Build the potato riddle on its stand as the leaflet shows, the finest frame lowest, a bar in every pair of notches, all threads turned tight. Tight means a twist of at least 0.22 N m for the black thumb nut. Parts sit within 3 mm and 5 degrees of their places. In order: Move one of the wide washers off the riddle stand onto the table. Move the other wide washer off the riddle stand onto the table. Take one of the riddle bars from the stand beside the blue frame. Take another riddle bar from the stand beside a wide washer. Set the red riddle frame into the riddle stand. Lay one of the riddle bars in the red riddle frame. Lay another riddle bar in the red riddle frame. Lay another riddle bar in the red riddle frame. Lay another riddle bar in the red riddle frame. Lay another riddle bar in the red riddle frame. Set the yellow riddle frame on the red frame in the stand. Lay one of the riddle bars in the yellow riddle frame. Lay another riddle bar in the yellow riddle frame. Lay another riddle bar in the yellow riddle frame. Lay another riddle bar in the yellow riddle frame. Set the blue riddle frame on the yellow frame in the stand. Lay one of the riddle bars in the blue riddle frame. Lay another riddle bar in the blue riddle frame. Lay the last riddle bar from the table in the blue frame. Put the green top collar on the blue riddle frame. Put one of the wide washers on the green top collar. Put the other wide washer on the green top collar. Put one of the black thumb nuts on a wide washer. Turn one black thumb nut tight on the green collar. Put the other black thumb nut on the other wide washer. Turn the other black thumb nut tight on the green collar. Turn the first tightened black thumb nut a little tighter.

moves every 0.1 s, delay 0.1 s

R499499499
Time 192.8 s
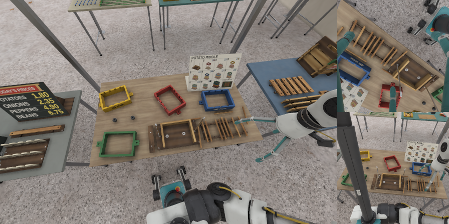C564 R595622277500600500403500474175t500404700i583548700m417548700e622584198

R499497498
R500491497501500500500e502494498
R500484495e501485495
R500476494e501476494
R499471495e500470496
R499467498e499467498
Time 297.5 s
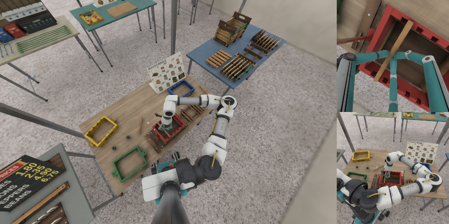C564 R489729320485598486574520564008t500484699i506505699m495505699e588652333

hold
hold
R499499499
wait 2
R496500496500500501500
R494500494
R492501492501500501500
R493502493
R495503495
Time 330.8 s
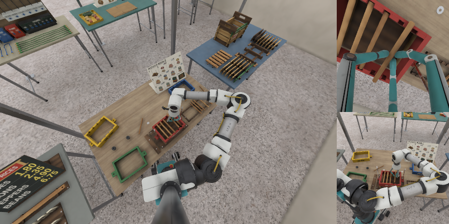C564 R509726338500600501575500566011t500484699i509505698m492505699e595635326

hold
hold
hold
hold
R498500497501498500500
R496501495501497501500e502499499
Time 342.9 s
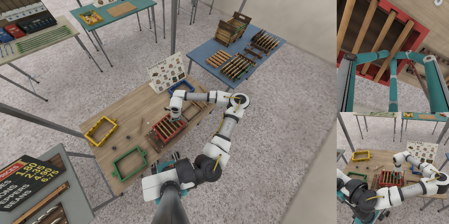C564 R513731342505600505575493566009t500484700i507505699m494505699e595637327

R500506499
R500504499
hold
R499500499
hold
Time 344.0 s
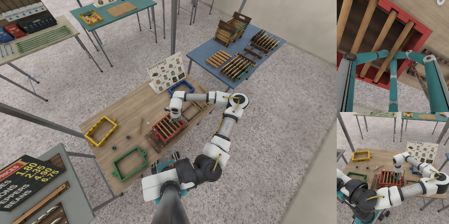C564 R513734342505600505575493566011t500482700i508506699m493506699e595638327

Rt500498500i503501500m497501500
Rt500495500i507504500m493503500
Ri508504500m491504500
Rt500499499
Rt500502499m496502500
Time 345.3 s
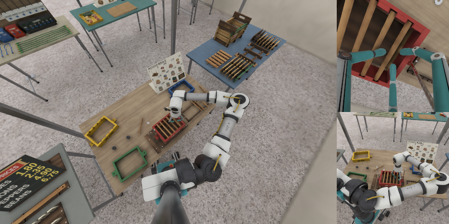C564 R513729343505600504577494563046t500470699i525515699m475515700e594636327

R479492543500529502500t500484500i515508500m485508500e479497511
R482497548500534502500t500483500i515509500m485509500
R491498548501536502500t500483500i515509500m485509500
R500498546501537502500t500483500i515509500m485509500
R508498544501537502500t500484500i515509500m485509500
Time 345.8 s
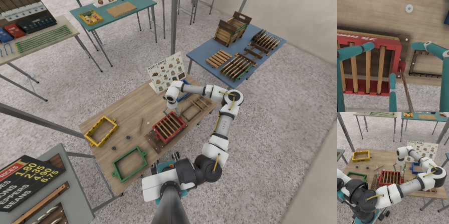C564 R507726361503600502597496522102t500442699i549529699m451528700e586635331

R513499544501537502500t500489500i511506500m489506500
R516499544501536502500t500494500
R518499545500536502500
R519498544500533502500e497504502
R519499542500529501500
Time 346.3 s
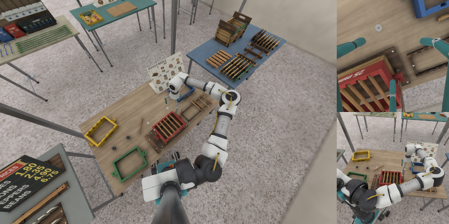C564 R513726381501600500594499466131t500428700i562536700m438536700e585637332

R516499535501521500500
R513499527501515500500
R508498516
hold
R500498500
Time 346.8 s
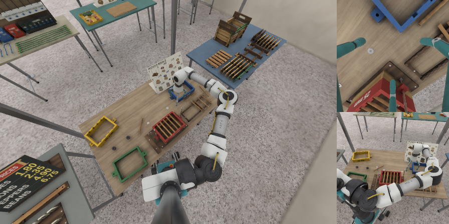C564 R519726395500600500582500442131t500428700i562536700m438536700e582638333

hold
R499499499500500500500
hold
hold
hold
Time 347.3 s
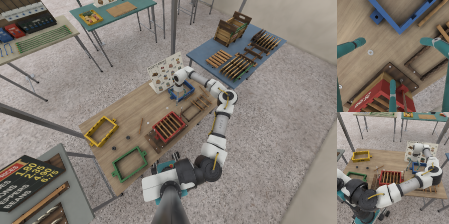C564 R519726395500600500582500442131t500428700i562536700m438536700e582638333

B500499505
B500499513
B500500522
B499500531
R498498498 B499500540
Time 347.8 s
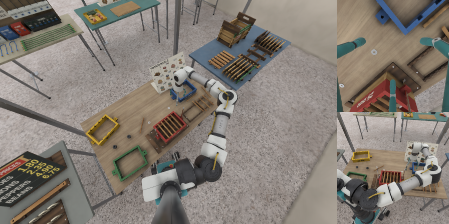C564 R518726395500600500582500442131t500428700i562536700m438536700e580638334

B499500549
B500501557
B499500563
B499500569
B499500574
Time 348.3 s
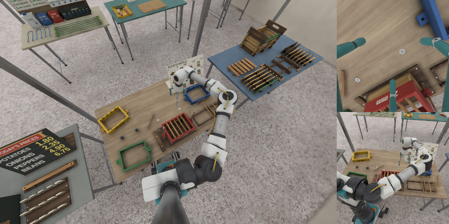C564 R519726395500600500582500443131t500428700i562536700m438536700e579638335

B499501578
B499501581
B499500583
B499500584
B499500584
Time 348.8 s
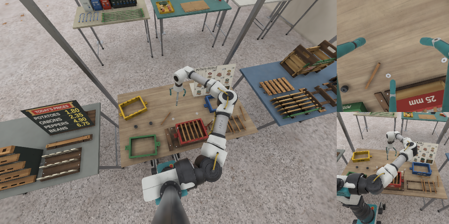C564 R519726395500600500582500443131t500428700i562536700m438536700e579638336

B499500582
B499500580
B499501576
B499501571
B499500565
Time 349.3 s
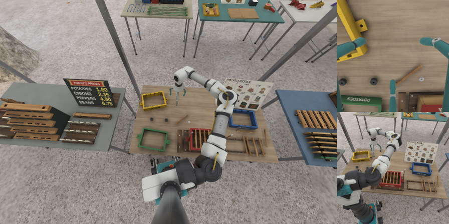C564 R519726395500600500582500443131t500428700i562536700m438536700e579638335

B499500559
B499500552
B499500544
B500500535
B500500526
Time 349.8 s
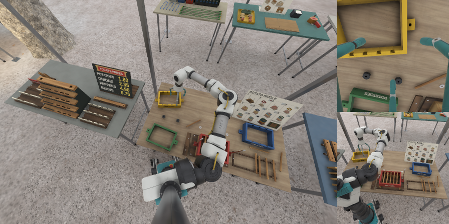C564 R519726395500600500582500443131t500428700i562536700m438536700e581638334

B500500517
B500500508
hold
hold
R495503508
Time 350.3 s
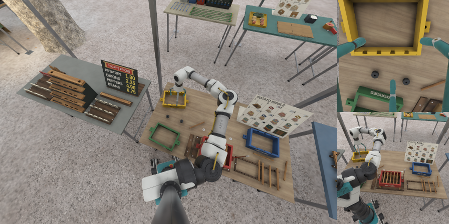C564 R519726395500600500582500442131t500428700i562536700m438536700e583638333

R490508519
R485514533500499500500
R482517540500498500500
R482519540
R484521535501498500500
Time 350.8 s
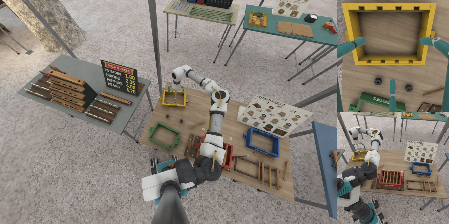C564 R514731406500600499583500444131t500428700i562536700m438536700e568645339

R489523522
R495523510
R499516502
R500507499
hold
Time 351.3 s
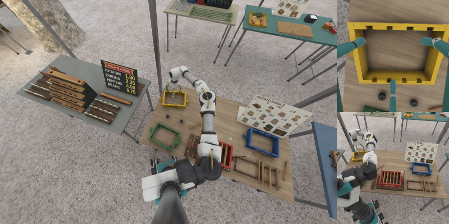C564 R511741414500600499583500445131t500428700i562536700m438536700e560651341

hold
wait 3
R499498498
R498498498
hold
hold
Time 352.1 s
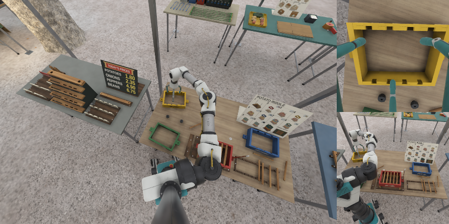C564 R511741414500600500583500445131t500428700i562536700m438536700e560651341

R506506497500501500500
R513515495500502500500
R513523495
R507525496
R501523498
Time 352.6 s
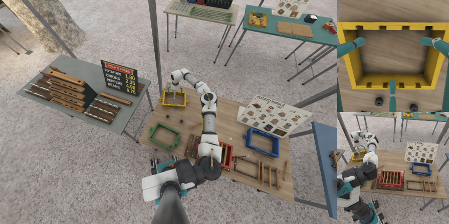C564 R514748413500600500582500443131t500428700i562536700m438536700e562654340

R499519498
R499510499
R500504499501501500500
hold
hold
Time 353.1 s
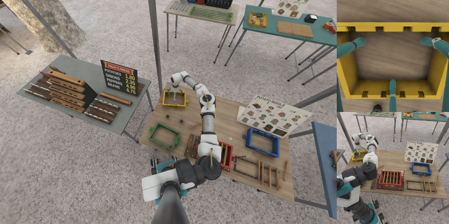C564 R514753413500600500582500443131t500428700i562536700m438536700e562657340

hold
R499499498t500494500i505503500m495503500
R499500498t500489500i510506500m490506500
Rt500485500i514508500m486508500
R500500498t500484500i514508500m486508500
Rt500484498i514508498m484510497
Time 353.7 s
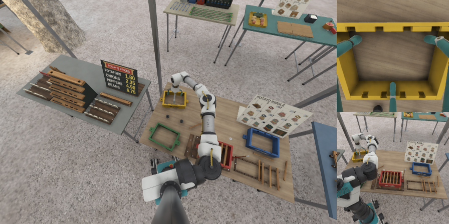C564 R514754413500600500582500443160t500413700i575543700m426542701e562657340

R499498498t500487497i511506497m483510494
R499497498t500490496i508504496m483511492
R499497499t500490496i508503497m480512491
Rt500490495i508502496m478514489
Rt500489495i509501496m476516488
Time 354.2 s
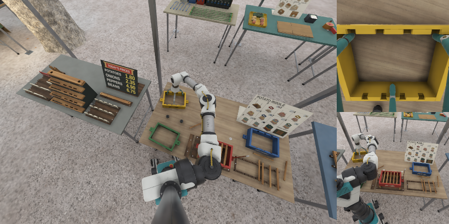C564 R514754413500600500582500443175t500403698i583551698m423543701e562657340

Rt500489495i510501495m474517486
Rt500488495i512501496m472519485
Rt500487495i513501496m470520484
Ri514500496m468522482
Rt500487495i514499495m465523480
R499495498i515499495m463525479
R499485498t500486494i516499494m461526477
R499473496i517499494m459527476
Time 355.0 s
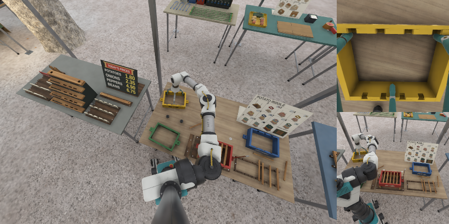C564 R514753413500600500582500443175t500401697i584553698m423543701e562657340

R495462488500498500500t500485494i518498494m457529474
R491457478500497499500i519498493m456529472
R485455466500495499500t500484493i520498493m455530472e517470495
R482455458499495500500t500483492i520497492e517468494
R480456453499494500500i521497492m455530472e517472493
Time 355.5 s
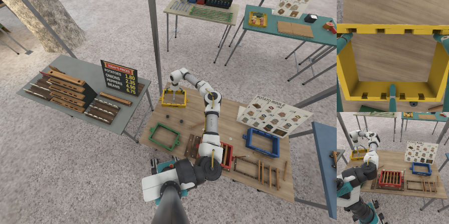C564 R511737406500600501584500446175t500401698i584553698m423544701e570644338

R480457452499493500500t500482492i522497492e515476493
R479458452499492500500t500482492i522497492e512477493
R479458452499492500500i523498491
R479457451499492500500t500481491
R479457451499492500500i523498490m454530471
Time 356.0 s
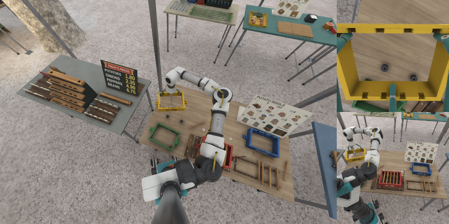C564 R502719385500600501590501456175t500400697i585551697m425543702e576633334

R479458451499491500500t500481491i524499490
R478458452499491500500t500481491
R478458452499491500500t500481491i525500490
R479458452499491499500
R479458452499491499500t500481491i525500489e492478495
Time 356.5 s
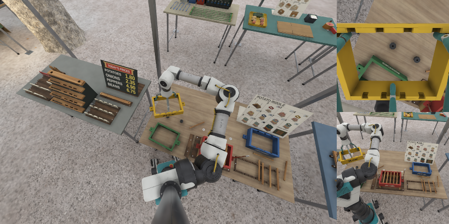C564 R493701364500600501595501468175t500398697i587550697m426543702e576623332

R479458452499491500500m453530471e492477494
R479458452499491500500
R479459451499491500500
R479458452499492500500t500482491i525500489
R479458452499492500500
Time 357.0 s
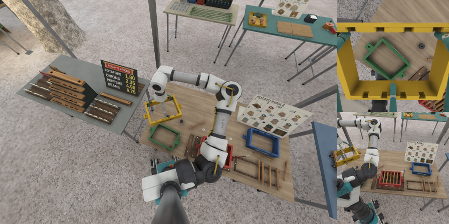C564 R484684344500600501598500482175t500397696i588551697m427543702e571613330

R479458452499493500500
R480460452499493500500e481475491
R481463457500495500500t500484492m451530471e483477491
R483467461500496500500e484479491
R486473468500497500500
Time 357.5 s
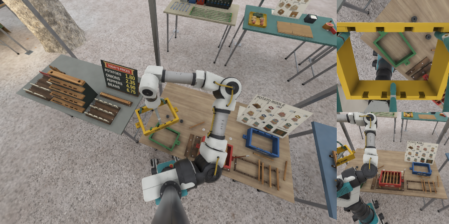C564 R475667324500600501600500492175t500396695i588551697m427543702e563602326

R490479476i525501488m451529471
R494486485499499500500t500485493
hold
hold
Rt500486493
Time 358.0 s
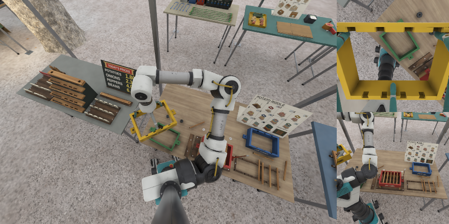C564 R472660317500600500600500494175t500396695i588551696m427543702e560599325

hold
hold
Rt500486494 B499498495
B498493485
Rt500487494m450528471 B496488473
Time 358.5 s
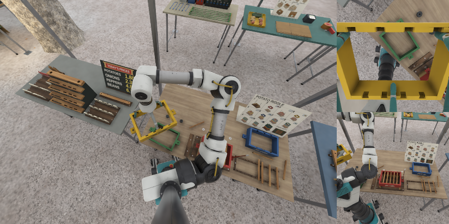C564 R473660317500600500600500494175t500396696i588551696m427543702e562599325

Rt500487494 B493483462
B491479452
R503498498 B490475443
Rt500488494m450527471 B488472435
B486470428
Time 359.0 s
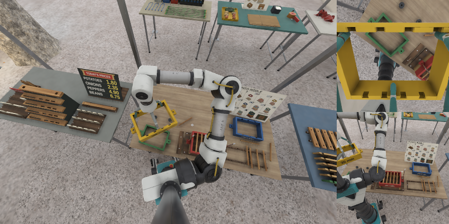C564 R474661317500600500600500494175t500396696i588551696m427543702e563599325

B486468424
Rt500488495i526501488 B485467421
Rt500489495 B484467419
B484467419
Rt500489495 B486467421
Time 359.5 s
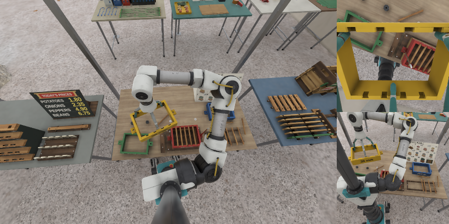C564 R473660316499600500600501494175t500397696i588551696m427543702e560599325

Rm450526471 B486468425
Rt500490495 B487470431
B488473437
Rm449526471 B490477445
Rt500490496 B492481455
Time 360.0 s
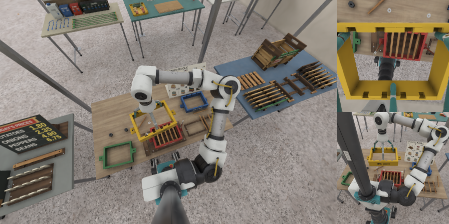C564 R471660316499600500600501494175t500397695i588551696m427543702e558599325

Ri527500488 B494486465
Rm449525471 B496490476
Rt500491496 B498495488
hold
hold
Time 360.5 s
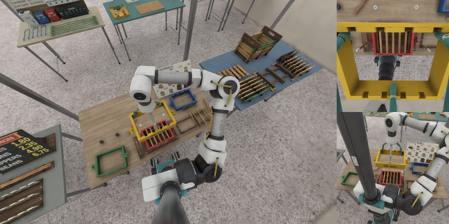C564 R471660316499600500600501494175t500397696i588551696m427543702e557599324

hold
hold
Rt500492497
Ri528500488
Rm449524471
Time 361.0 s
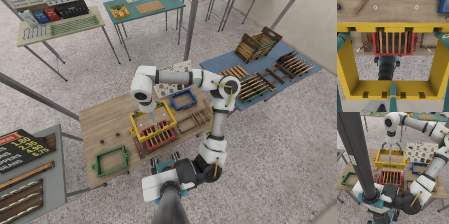C564 R472660317500600500600500494175t500397696i588551697m427543702e560599325

hold
Rt500493496
hold
Ri528500486m448524471
R499499498t500493497
hold
R499500498
R500504496t500494497m448523471
R500508494t500494498
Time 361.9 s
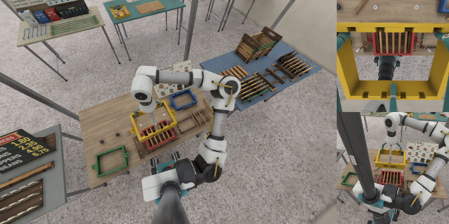C564 R472661316500600500600500494175t500397696i588551697m427543702e560599325

R500507494
R500502496t500495498i529500486
Rt500495498
hold
hold
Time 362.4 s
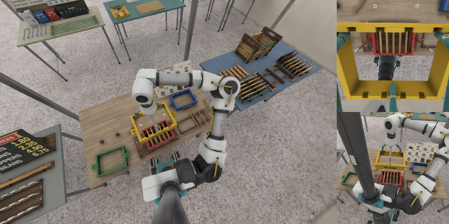C564 R473663315500600500600500494175t500397696i588551696m427543701e560600325

Rt500496498
hold
Ri530499486
hold
R499503498
R500514498499499499500t500497498m448522471
R501524497
R501530498498499500500t500497499
R500528498
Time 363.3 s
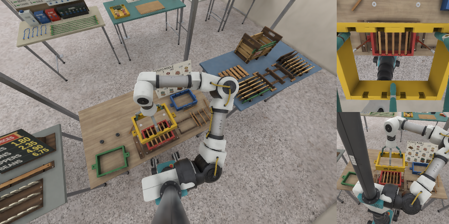C564 R473671315500600499600500495175t500397695i588551696m427543701e561603327

R500525497499500500500i531499485
R499520498m447522471e501507504
R499516498t500498499
R499512498
R500510498
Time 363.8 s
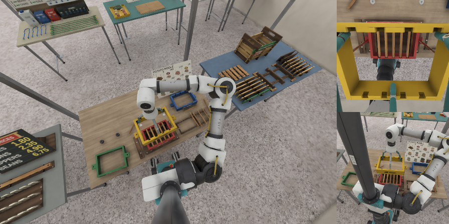C564 R473680315500600498600500495175t500398696i588551696m426543701e561607330

R500508499
R499504499i532499485
Rm448521471
hold
Ri533499485
hold
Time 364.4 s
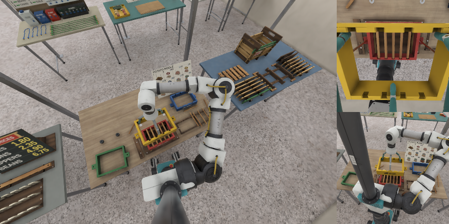C564 R473683315500600498600500495175t500398696i588551697m426543701e560608330

Rm447521471
R499499499500500501500
R499506499i533499484
R499521499
R500527499i534499484
R499520498500500500500
Rt500496499
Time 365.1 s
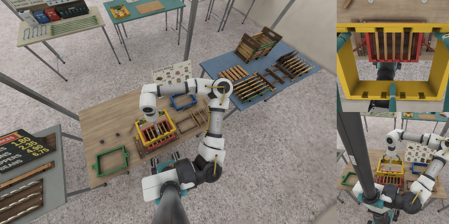C564 R473691315500600498600500494175t500398696i588551696m426542701e560612332

R499500498
hold
hold
Rt500495498
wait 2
Rt500495497
R499502499i534499483
R499512499
R500524499501500501500
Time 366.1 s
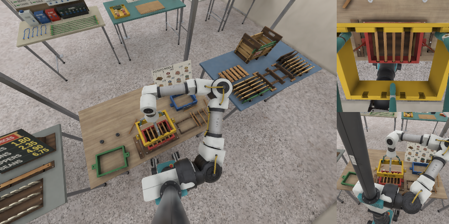C564 R473692315499600498600501494175t500398696i588551696m426542702e560613333

R500534499t500494498e501515506
R500540499e500517507
R499542499i533498484e498519508
R499543499m448523471e495521508
R499543499i532497485e496521508
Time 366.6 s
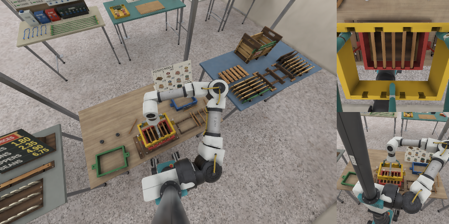C564 R473708315499600499600501493175t500398696i590553695m426541702e558620336

R499539499i531496485
R499529499m449524471
R499519499i530495486
R499510499t500494497i530494486m449525471
R499505499i529494487
